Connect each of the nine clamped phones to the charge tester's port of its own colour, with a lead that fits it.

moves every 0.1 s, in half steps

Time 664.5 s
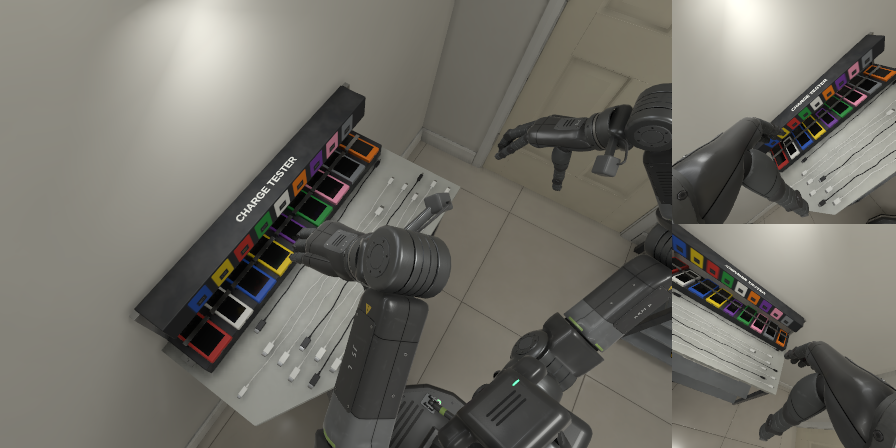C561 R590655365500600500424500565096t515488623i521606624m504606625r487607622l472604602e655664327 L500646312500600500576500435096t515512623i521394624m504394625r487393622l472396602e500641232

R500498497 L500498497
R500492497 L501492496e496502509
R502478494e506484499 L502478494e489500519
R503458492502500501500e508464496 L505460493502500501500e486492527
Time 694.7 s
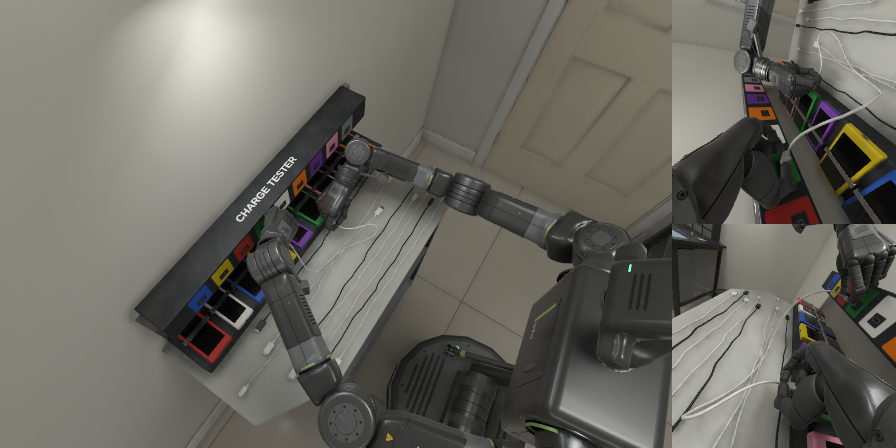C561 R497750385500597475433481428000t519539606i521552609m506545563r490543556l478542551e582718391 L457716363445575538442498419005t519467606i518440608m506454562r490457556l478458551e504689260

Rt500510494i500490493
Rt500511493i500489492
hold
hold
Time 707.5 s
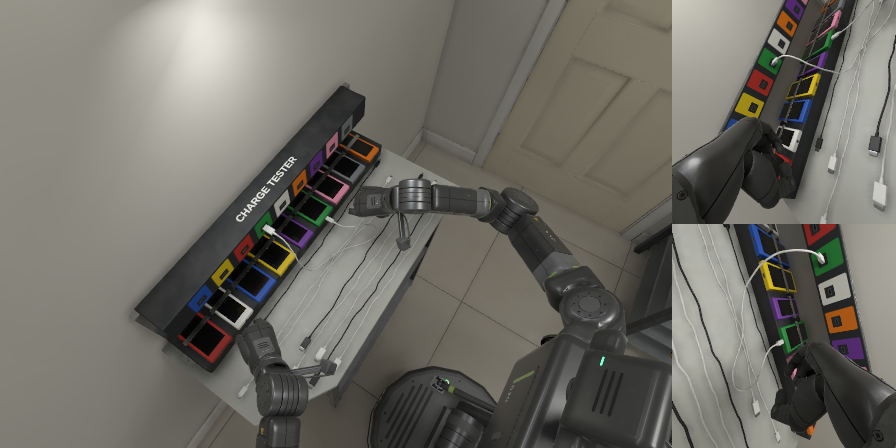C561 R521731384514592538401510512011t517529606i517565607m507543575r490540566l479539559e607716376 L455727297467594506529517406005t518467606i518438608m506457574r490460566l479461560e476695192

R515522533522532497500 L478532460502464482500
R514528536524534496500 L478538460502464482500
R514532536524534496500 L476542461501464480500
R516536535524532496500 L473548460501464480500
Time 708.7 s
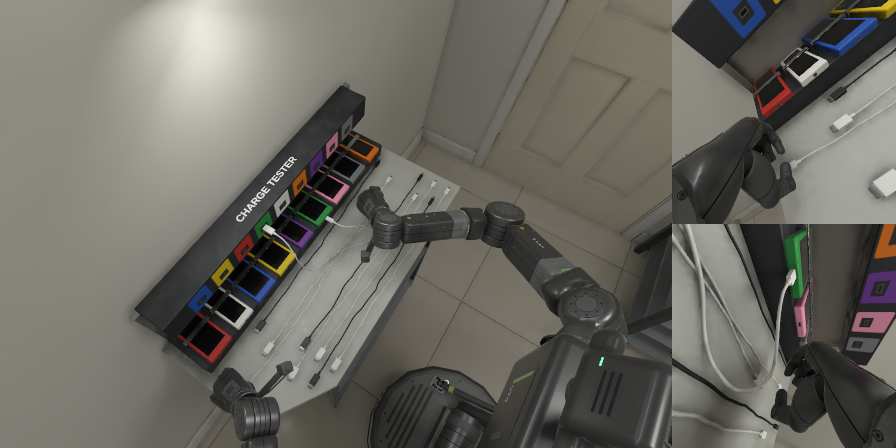C561 R529751403546571554424500565011t517529606i517565607m507543575r490540566l479539559e603725371 L442754278500600500581500442005t518467606i518438608m506457574r490460566l479461560e479704186

L502498499
hold
hold
R503512501498498501500 L504508502
R504526499 L506518506498498501500
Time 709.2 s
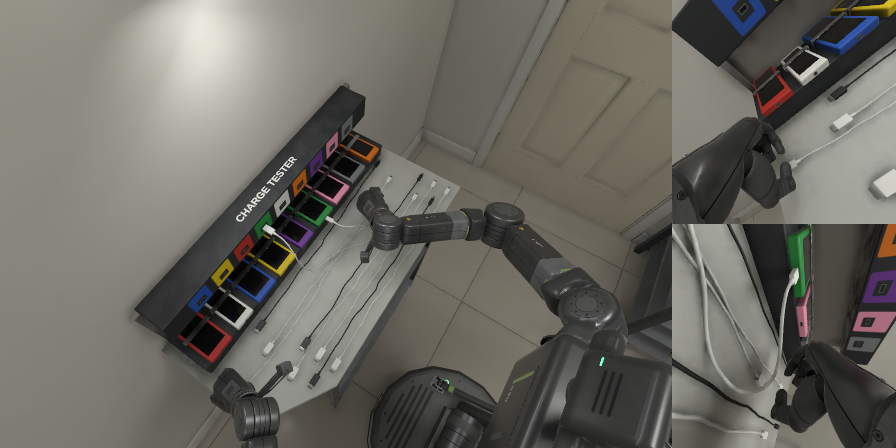C561 R529752403546571554424500565011t517529606i517565607m507543575r490540566l479539559e603725371 L442755278500600500581500442005t518467606i518438608m506457574r490460566l479461560e479705186

R506538498497496499500 L507528507
R506538498500496500500 L506530508
R506532498500496500500 L503526505
R503524498 L501520502
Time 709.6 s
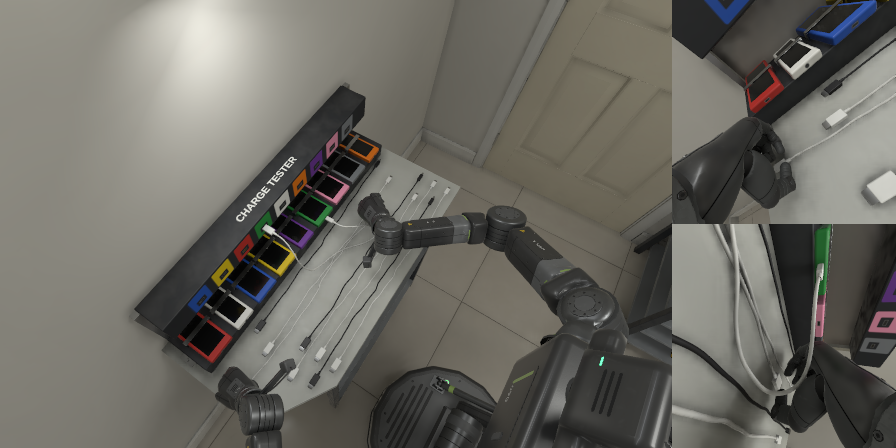C561 R530759403545571554423500563011t517529606i517565607m507543575r490540566l479539559e605727370 L443761280500600499582500443005t518467606i518438608m506457574r490460566l479461560e479707188

R502512499e500498500 L502514499
R501508497 L502510499
R502502499 L503504501
hold
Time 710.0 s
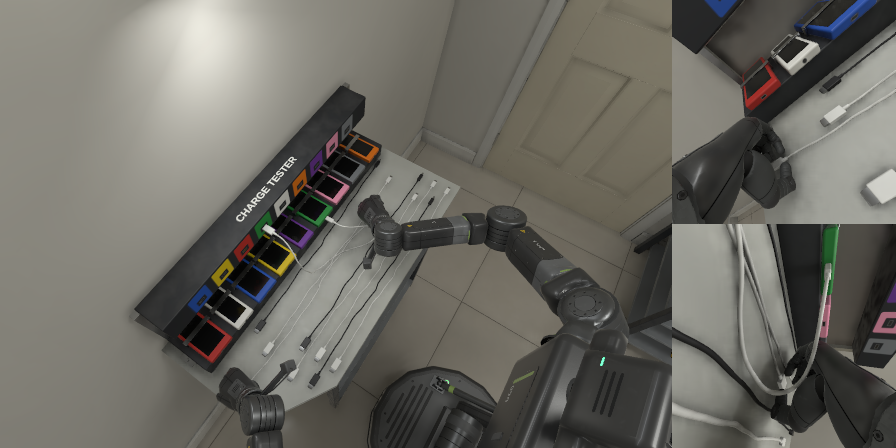C561 R530761402545571554423500563011t517529606i517565607m507543575r490540566l479539559e605727370 L443763280500600500582500443005t518467606i518438608m506457574r490460566l479461560e479708188

hold
R502498499 L502498499
hold
Rt500502500i500499500 L502500499
R503500498500502500500t501507498i501494498m500500498r500500498l500500499 L502502499
Rt500502499i500499499m499500500r500501500l500499500 L502506499
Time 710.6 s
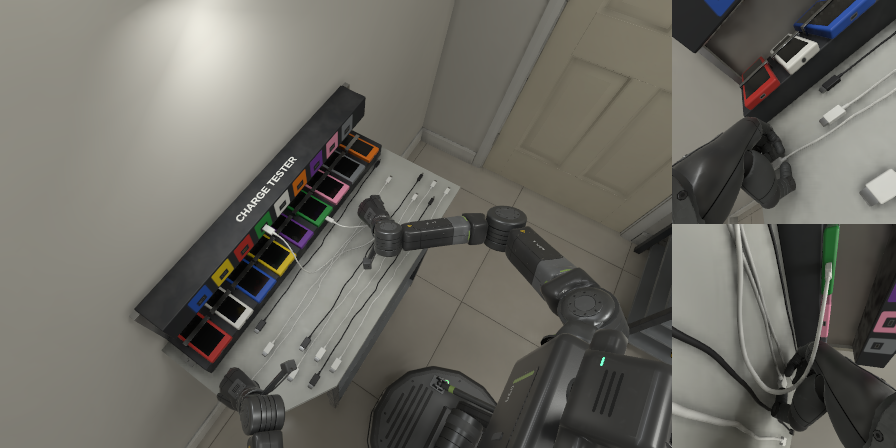C561 R530761402545571554423500564006t518532606i518563607m507543574r490540565l479539559e605727370 L443763280500600500582500443005t518467606i518438608m506457574r490460566l479461560e479708188

R503502498t501507497i501494497m500500498r500500499l500500499 L502506499
R502504499t500506498i501494498m500500497r500500497l501500497 L502506499
R502510499t501507498i501493498r500500497 L502506499
R502512499t501505499i501495499m500500497r500500497 L502508499
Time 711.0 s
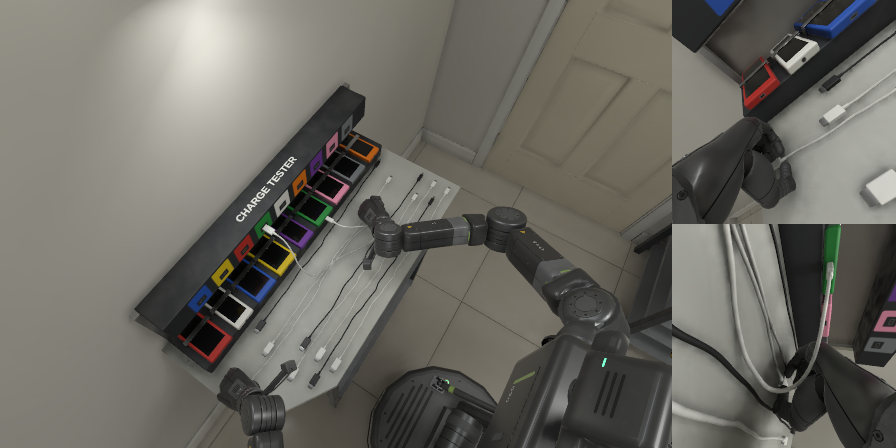C561 R530762402545571554423500564003t517534605i518562606m507543571r490540563l479539557e605728370 L443764280499600500582500443005t518467606i518439607m506457574r490460566l479461560e479709188

Rm500500497r500500497l501501498
R502508499t501503499i501496499m500500497l500500498
Rt500502500i500497500m500500497r500500497l500500498 Lt500501501
Rt501501500i500498500m500500497r500501498l500501498
Rm500501499l500501499 Lt500498500i500502501
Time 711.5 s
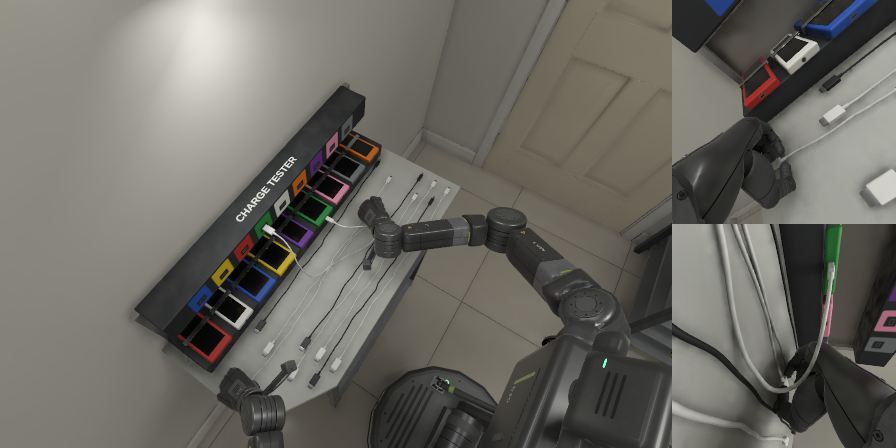C561 R530762402545571554423499564003t517534605i518562607m507543566r490540559l479540553e605728370 L443764280499600500582501443005t518467606i518439607m506457574r490460566l479461560e479709188

Rt501505498i501494498r500502500 L502506499t500495500i500504501
Rt502509496i502491496m500501500r500501499l500501500 L502504499
Rt502510496i502490496m500501498l500501499 Li500504501
R502506499r499501498 L503504498i501504500
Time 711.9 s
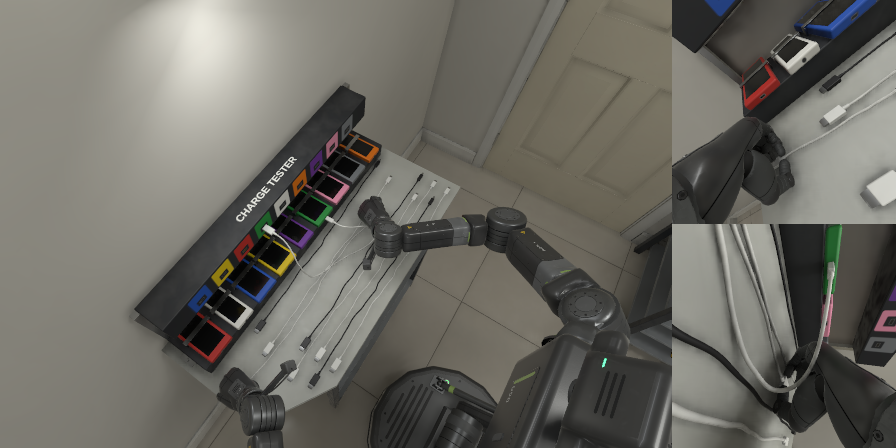C561 R530762402545571554423499564004t517534605i518561607m507544566r490542558l478541553e605728370 L442763280499600500582501443000t518463606i518442607m506457574r490460566l479461560e479709188

Rm500500497l500501498 Li501504500
R502504499m500500498r500501498 L503502498t500499500i501504500
R502502499 Lt500498500i500504501
R502496499 L502500499t500500499i500501500
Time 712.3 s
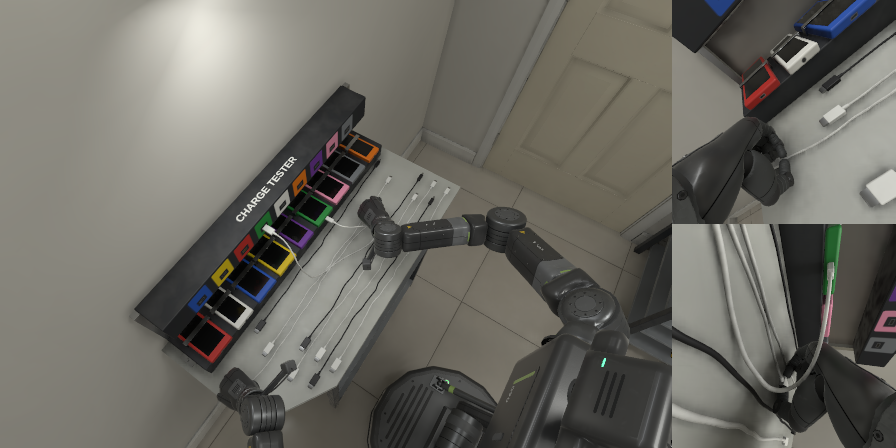C561 R530762402545571554423500564004t517534606i518561607m507545563r490543556l478542551e605728370 L443763280500600500582500443000t518462607i519446608m506457574r490460566l479461560e479709188

R503490498 L502496499t501495497i501505497m500500498r500500498l501499498
R504482499 L502490496t501490494i501509494m500500497r500500497l501500497
R503474501 L503482498t501491495i501509495m500500497
R502470499t501507497i501493497 L502474499t500495498i501505497m500500497r500500497l501500497
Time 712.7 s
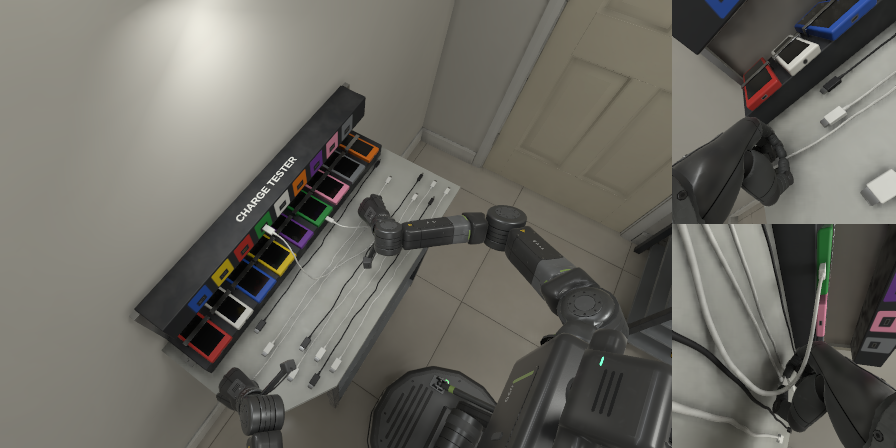C561 R530759402545571554423500564004t518534606i519561607m507545563r490543556l478542551e605727370 L443762280500600500582500443000t518461605i519446607m506456571r490460563l479461557e479708188

R502472499t500505498i500496498 L502470499t500497499i501504498m500500497r500500497
R502474499 L502468499m500500497l501500497e494482499
R502478499 L502470499i501503498m500500497r500500497l500500498
R502482499 L502474499i501504498m500500497l500500498
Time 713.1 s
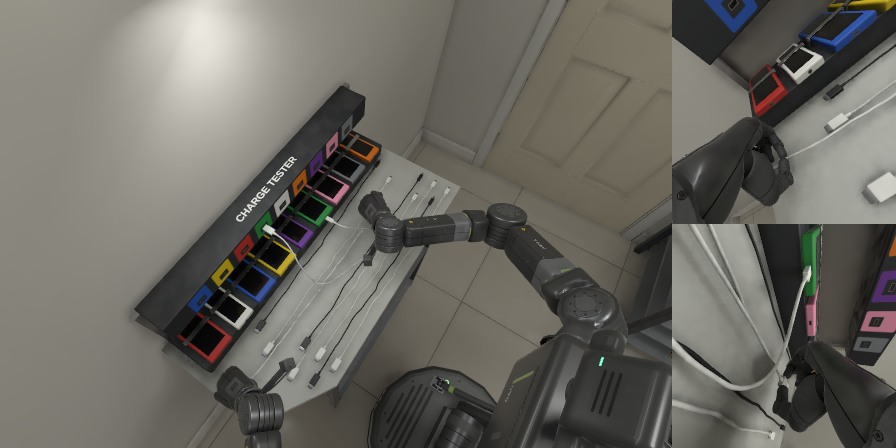C561 R530755402545571554423500564004t518534606i518561607m507545563r490543556l478542551e605726371 L443756280500600500582500443000t518461605i519446608m506456568r490460560l479461554e479706188

R503486501 L502478499
R503490501 L502486499m500500497r500499498l500499498
L502492499
hold
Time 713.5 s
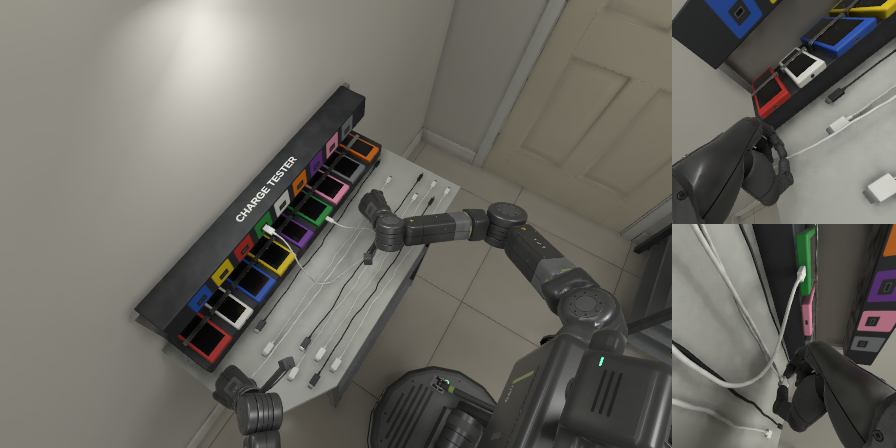C561 R530753402545571554423500564004t518534606i518561607m507545563r490543556l478542551e605725371 L443754280500600500582500443000t518461605i520446608m506456564r491459558l479460552e478705188

Lt500496498i500505497m500499498r499499499l500499499
hold
hold
Lr500499499l500499499
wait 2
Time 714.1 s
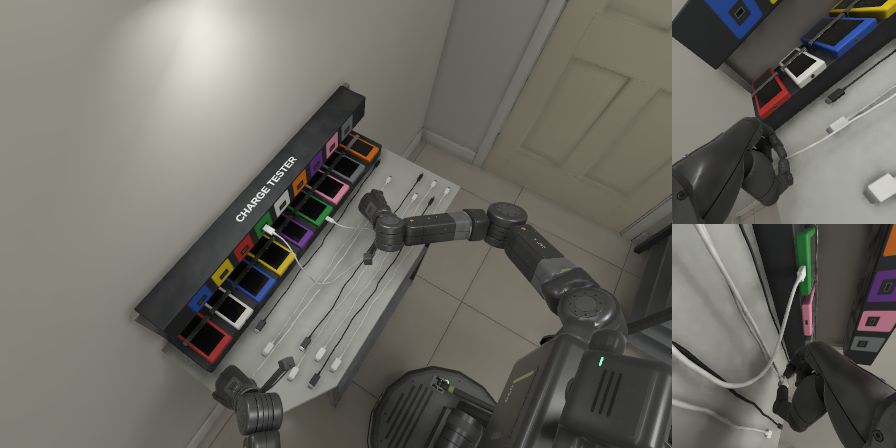C561 R530753402545571554423500564004t518534606i518561607m507545563r490543556l478542551e605725372 L443754280500600500582500443000t517461605i519446608m506455563r490458556l478458551e478704188

R517494486 L519496489
R535492474 L538492477
R561488455 L565488461
R579484442e559494509 L584484449
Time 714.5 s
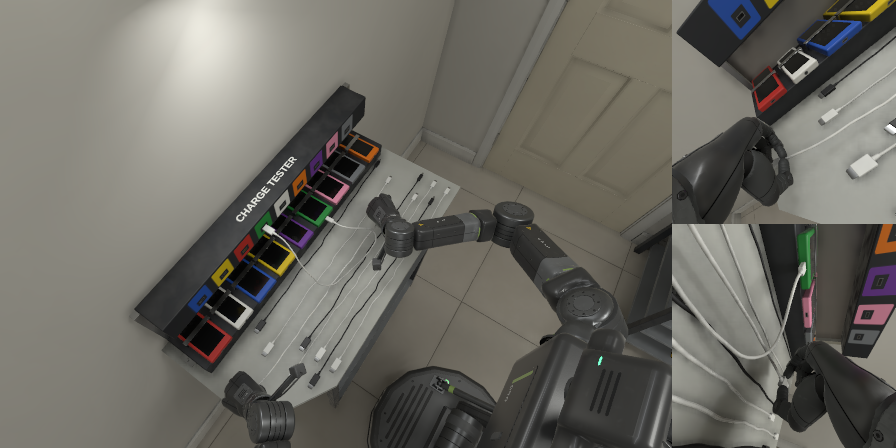C561 R537752397545571554423500564004t518534606i518561607m507545563r490543556l478542551e609726372 L451753275500600500582500443000t517461605i519446608m506455563r490458556l478458551e480704183

R592480432i501495498e566490509 L600484441
R593478431t500506497i501494497e562488507 L600480441t501495498i501506497r500499499
R573476444t500508497i501493497e544490504 L578476455t501494497i501507496
R549472462t501509496i502492496 L552474470t501492496i502508495
